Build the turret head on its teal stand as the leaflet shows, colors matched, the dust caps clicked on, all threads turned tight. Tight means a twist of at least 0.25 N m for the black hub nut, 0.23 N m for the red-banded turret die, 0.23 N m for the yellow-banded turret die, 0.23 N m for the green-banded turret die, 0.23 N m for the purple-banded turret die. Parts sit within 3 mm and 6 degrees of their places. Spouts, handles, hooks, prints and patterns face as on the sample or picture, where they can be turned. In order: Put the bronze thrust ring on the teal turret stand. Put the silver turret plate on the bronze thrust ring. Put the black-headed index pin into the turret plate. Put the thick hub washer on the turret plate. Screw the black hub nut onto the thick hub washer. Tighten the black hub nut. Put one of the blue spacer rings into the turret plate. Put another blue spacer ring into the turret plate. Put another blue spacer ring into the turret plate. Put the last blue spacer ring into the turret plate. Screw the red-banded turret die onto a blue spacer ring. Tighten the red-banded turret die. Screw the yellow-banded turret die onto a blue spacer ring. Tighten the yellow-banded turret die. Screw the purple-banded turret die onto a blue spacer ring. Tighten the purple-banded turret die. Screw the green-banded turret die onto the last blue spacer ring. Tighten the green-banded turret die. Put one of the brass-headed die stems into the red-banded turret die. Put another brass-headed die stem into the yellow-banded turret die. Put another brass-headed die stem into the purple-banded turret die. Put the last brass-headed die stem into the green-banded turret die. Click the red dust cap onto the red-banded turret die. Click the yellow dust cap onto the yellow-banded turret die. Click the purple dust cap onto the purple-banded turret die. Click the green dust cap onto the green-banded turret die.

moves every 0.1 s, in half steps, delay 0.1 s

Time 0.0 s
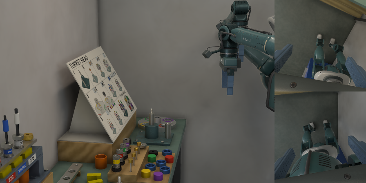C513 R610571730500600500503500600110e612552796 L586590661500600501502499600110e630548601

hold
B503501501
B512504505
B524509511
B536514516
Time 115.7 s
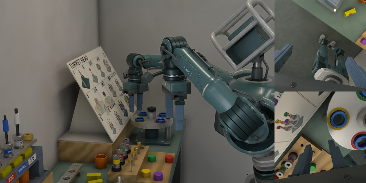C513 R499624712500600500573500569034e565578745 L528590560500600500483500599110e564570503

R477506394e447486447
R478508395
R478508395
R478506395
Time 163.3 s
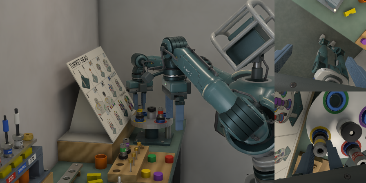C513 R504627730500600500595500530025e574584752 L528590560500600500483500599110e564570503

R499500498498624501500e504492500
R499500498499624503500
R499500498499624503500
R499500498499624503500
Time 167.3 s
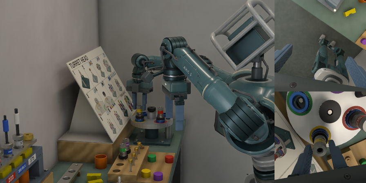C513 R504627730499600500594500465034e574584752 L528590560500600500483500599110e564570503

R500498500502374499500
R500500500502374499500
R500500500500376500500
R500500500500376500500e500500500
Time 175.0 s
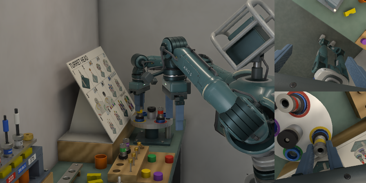C513 R504627730500600500440500420025e574582752 L528590560500600500483500599110e564570503

R499500498501622502500
R500500500501624502500
R500500500501622502500
R500500500501622502500e502492499
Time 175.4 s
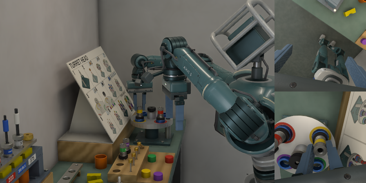C513 R504627730501600500400501495025e574581752 L528590560500600500483500599110e564570503

R500500500501622502500
R500500500501616502500
R500500500501574502500
R500500500501528502500
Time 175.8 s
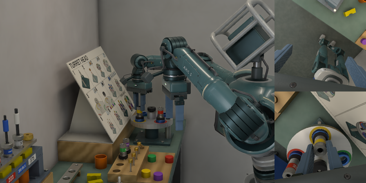C513 R504627730501600500429501570025e574580752 L528590560500600500483500599110e564570503

hold
hold
R500500500501452502521e503498501
R500500500501402502500
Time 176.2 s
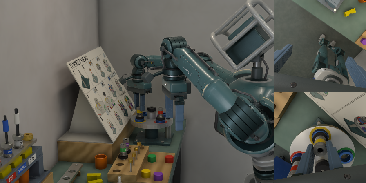C513 R504627730501600500431501572025e574580752 L528590560500600500483500599110e564570503

R500500500501378502500
R500500500503378501500
R500500500502378499500e500500500
R500500500502380499500
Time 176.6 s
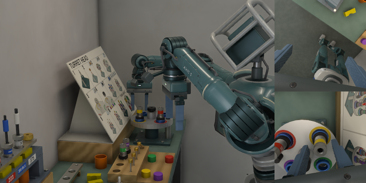C513 R504627730500600501400500494046e575581752 L528590560500600500483500599110e564570503

R500500500500378500500
R500502500500376500500
R500512500500378500500
R500524500502378499500
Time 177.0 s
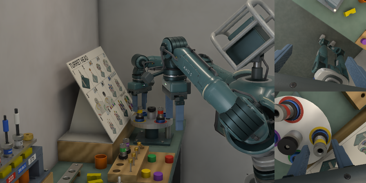C513 R504628730499600500441500419046e575582752 L528590560500600500483500599110e564570503

R500534500502378499500e502514503
R500536500500386500500e502512503
R500530500500426500500e501508502
R500518500500470500460
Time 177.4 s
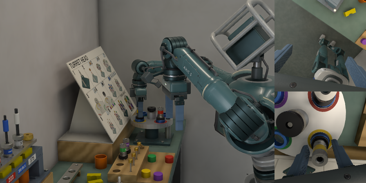C513 R504634730499600500519500402046e575585753 L528590560500600500483500599110e564570503

R500508500500494500460
R500502500500500500460
hold
hold
hold
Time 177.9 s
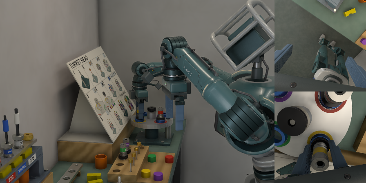C513 R504636730499600500524500403035e575585753 L528590560500600500483500599110e564570503

R501502497500550500500
R501502497500598500500
R501502497498620501500
R502502499498622501500
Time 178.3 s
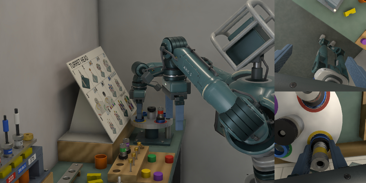C513 R504636730499600501481500402035e575585753 L528590560500600500483500599110e564570503

R502502499498622501500e499490498
R502502499498622501500
R500500500500474500500
hold
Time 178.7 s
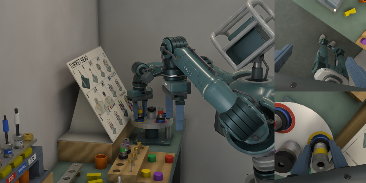C513 R504636730500600501417500444036e575584753 L529590560500600500483500599110e564570503

hold
hold
hold
R500500500502534499500
